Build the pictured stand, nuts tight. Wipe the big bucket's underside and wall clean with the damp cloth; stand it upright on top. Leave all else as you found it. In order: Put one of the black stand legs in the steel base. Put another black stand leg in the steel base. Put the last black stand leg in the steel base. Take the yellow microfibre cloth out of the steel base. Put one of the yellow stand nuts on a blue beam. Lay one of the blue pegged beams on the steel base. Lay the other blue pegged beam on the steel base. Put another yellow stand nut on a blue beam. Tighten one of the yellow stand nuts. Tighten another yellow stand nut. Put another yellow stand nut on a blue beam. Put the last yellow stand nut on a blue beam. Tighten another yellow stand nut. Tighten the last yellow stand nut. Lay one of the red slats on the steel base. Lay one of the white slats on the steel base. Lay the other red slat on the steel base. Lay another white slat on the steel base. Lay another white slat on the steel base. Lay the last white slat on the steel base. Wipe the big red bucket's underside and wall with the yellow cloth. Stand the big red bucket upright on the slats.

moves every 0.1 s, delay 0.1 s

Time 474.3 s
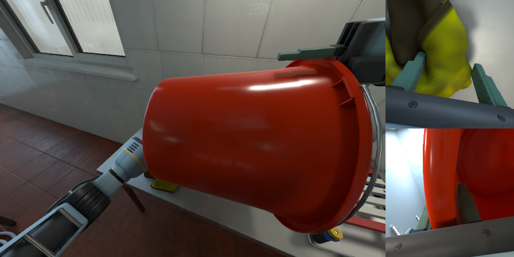C540 R538520315406513533512599497025e640540245 L464652347500600499536501593074e424602283 E500540

hold
hold
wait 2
L499487499
L499470499
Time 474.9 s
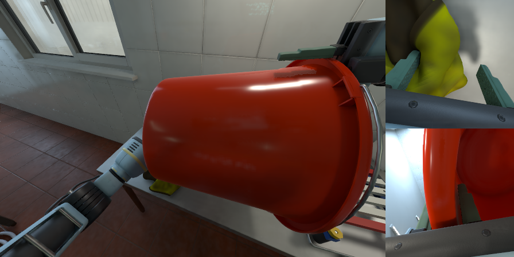C540 R538520315406513533512599497025e640540245 L464652347499600498535502593084e424601283 E500540

L499458501
L500455500
L501460500e493483510
L500470500e491482510
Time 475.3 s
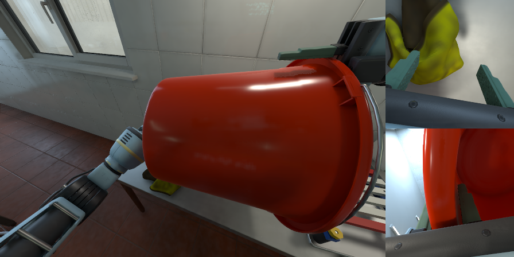C540 R538520315406513533512599497025e640540245 L464634347500600499535501593084e422597285 E500540

L499483500e494488506
hold
hold
hold
hold
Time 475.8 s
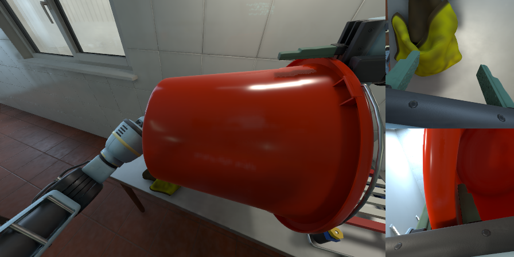C540 R538520315406513533512599497025e640540245 L464628347500600499535501593084e419592288 E500540

hold
B498500496
B493501484
B486502467
B479503452
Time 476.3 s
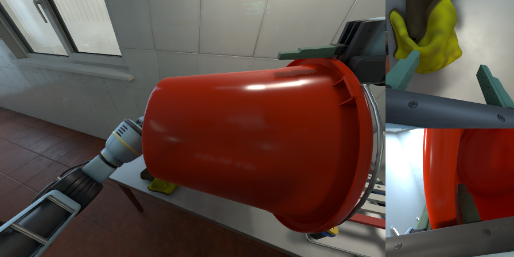C540 R538520315406512533512599497025e639540246 L464628346500600499535501593084e418592287 E500540

B475504441
R500497497500500504500 B472505435
B472505435
R498497500501500505500 B475505441
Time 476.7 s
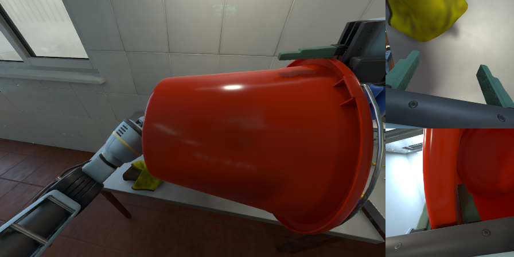C540 R538520315406512533512599497025e639540245 L464628347500600499535501593084e419592288 E500540

B479504450
R499498501 B485503464
R499499501 B492501480
hold
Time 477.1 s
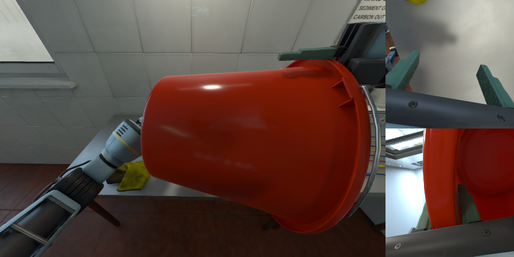C540 R538520315406511533511599497025e640541247 L464628347499600499535501594084e419592288 E500540

hold
hold
hold
R500496497500500503500
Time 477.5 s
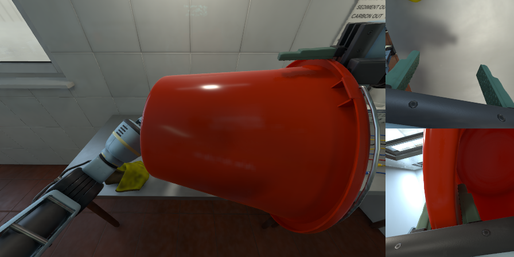C540 R538520315406510533510599497025e640541244 L464628347500600499535501593084e419592288 E500540

R500497499
hold
hold
hold
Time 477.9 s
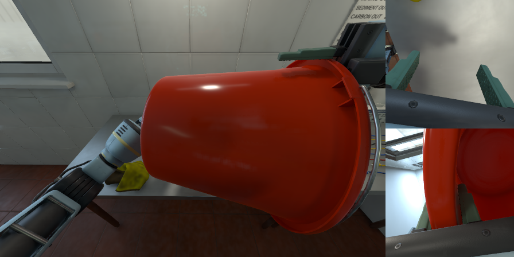C540 R538520315406510533510599497025e640541244 L464628347500600499535501593084e419592288 E500540

hold
R503499503500499498500 L486492492500500496500e475496495
R506499508500498492500 L472484483500500491500e450491489
R507497510500497489500 L464480479500500489500e438485483
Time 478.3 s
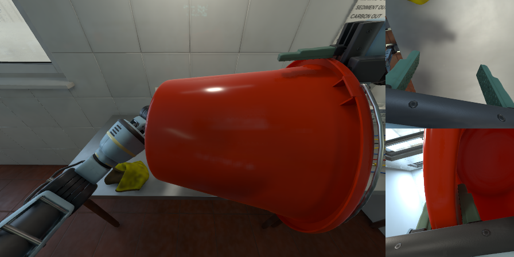C540 R540521316407517532517599496025e639540245 L460626344504600499535499594084e415592287 E500540

R507496510500497491500 L462479476500500488500e438482478
R509498509499498491500 L462478476500500487500e444487472
R510498509499498489500 L462478475499500487500
R510499509499498488500 L460478475499500487500
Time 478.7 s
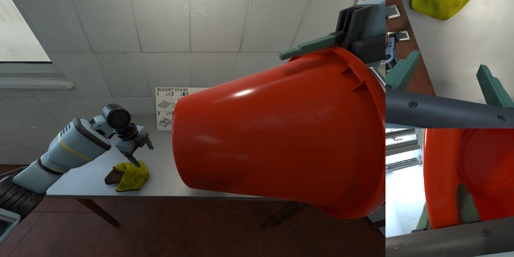C540 R544521321412538527538592494025e636534251 L444617334522598500535492593084e390585278 E500540

R509499508499498488500 L460478475500500487500
R510500507499498487500 L460478475500500487500
R511500505499498487500 L461477475500500487500
R512501504499498487500 L461477476500500487500
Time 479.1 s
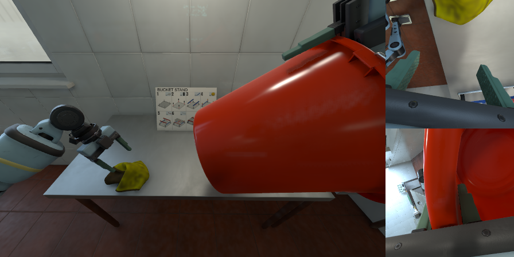C540 R548521324421556523557582494025e631528257 L429608324538593500533487594084e372582261 E500540

R512502504499498486500 L462478477499500488500
R513503504499497485500 L468481480499500490500
R513504503500497484500 L475485485500500492500
R513505501500497484500e488483507 L486492492
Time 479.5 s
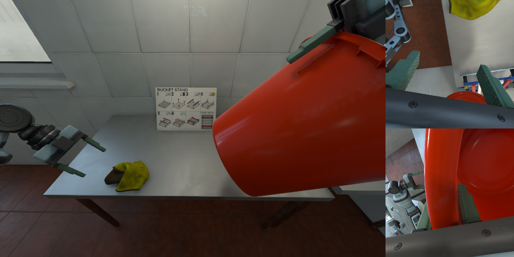C540 R553523326434573518574567495024e627522261 L413599315554584500529481594084e360575245 E500540

R514506500500497484500 L496498497
R515507500500497484500
R515508500500496483500
R515507499500495483500
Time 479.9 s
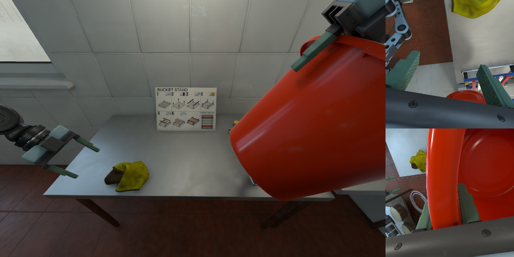C540 R560527326454587515588547500024e623518263 L410597313557582500529480594084e358573241 E500540

R516508498500495482500
R516509497500494482500
R516509498501493483500
R517509498502492483500
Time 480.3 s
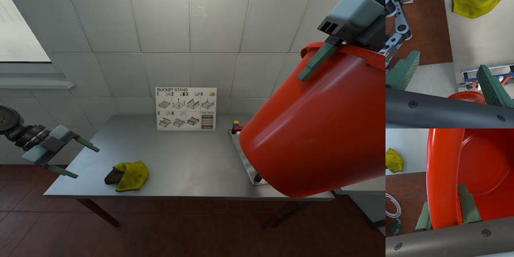C540 R567532326474596513596525509025e621516264 L410597313557582500529480594084e358573241 E500540

R517510498502492484500
R516510499502491485500
R517510499502490483500
R515508500503489486500e500497498
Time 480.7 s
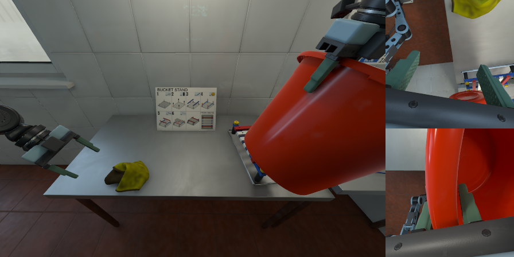C540 R574537326493599514597504523026e621516264 L410597313557582500529480594084e358573241 E500540

R515508500504488488500e504500495
R515508501504488489500e505503495
R515508502504488490500e505504496
R514507503504487491500e505504496
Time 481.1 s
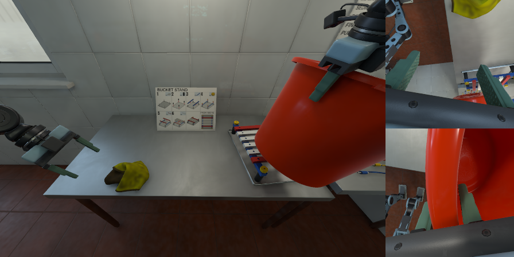C540 R580542326504598519592489539026e624517262 L410597313557582500529480594084e358573241 E500540

R513505504505486491500e506504494
R513506504506486491500e507506494
R513504505506486492500e507506493
R512503506505486493500e506504493
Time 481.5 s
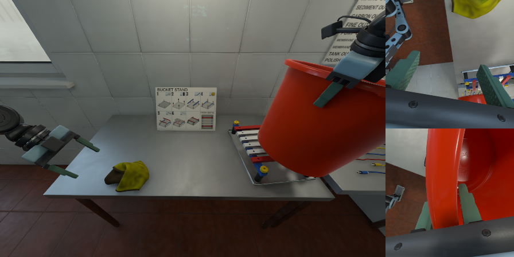C540 R586546328509596527578477559026e627521259 L410597313557582500529480594084e358573241 E500540

R512504506505486494500
R511502507506486494500
R511503507506485494500
R510501507506485495500
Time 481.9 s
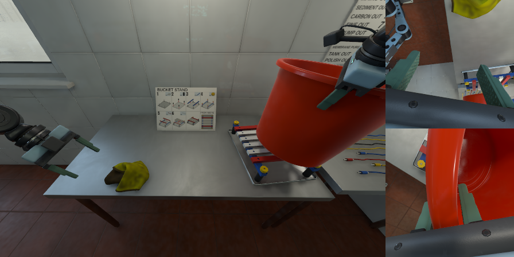C540 R591549331507594533561470573026e631524256 L410597313557582500529480594084e358573241 E500540

R510501508506485496500
R510501509506485497500
R510501509507485497500
R510501509507485497500
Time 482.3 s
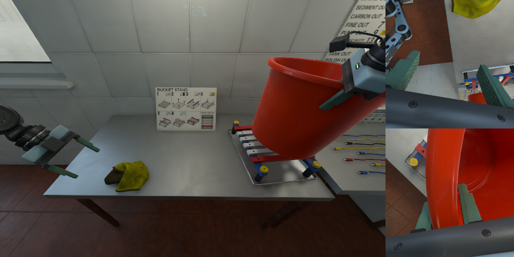C540 R596551335500593538540466585026e633528253 L410597313557582500529480594084e358573241 E500540

R509501509506486497500
R508502509506487498500
R507503508506488498500
R506504506506491498500
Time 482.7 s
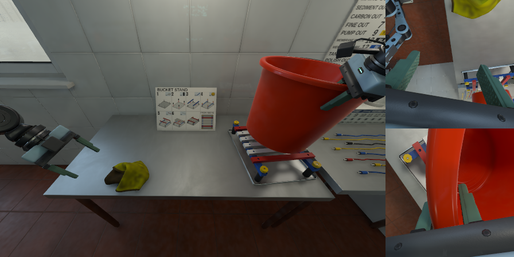C540 R600554339492591540520462590026e635531252 L410597313557582500529480594084e358573241 E500540

R504504504505495499500
R502502502505498499500
R500498501506500498500
R500496500507501498500
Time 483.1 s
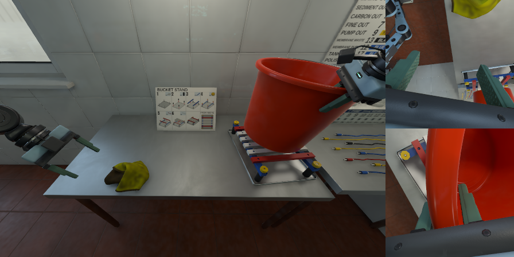C540 R601556340490591540513461591026e635533252 L410597313557582500529480594084e358573241 E500540

R500496500507500499500
R500496500506499499500
hold
R500497501505500499500
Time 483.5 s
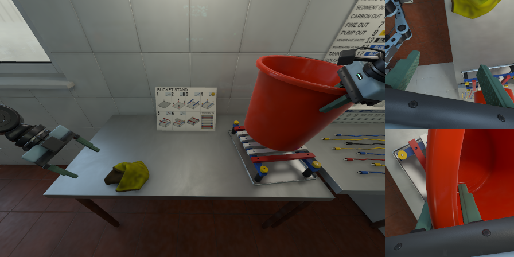C540 R601556340490590543512459590026e636534251 L410597313557582500529480594084e358573241 E500540

R500497501506500499500
L499500499500500499500
L498501498
hold
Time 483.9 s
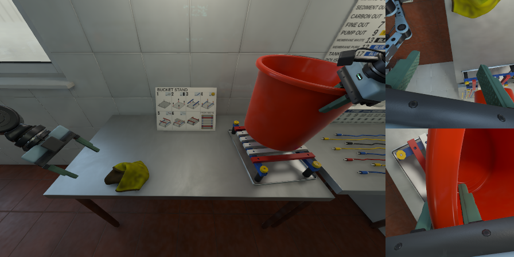C540 R601556340491590543512458590026e636534250 L410597312557582500529480594084e358573241 E500540

hold
hold
R499507500504500497500
R497517499502500495500e498499504
R498517499501500496500 L500500500
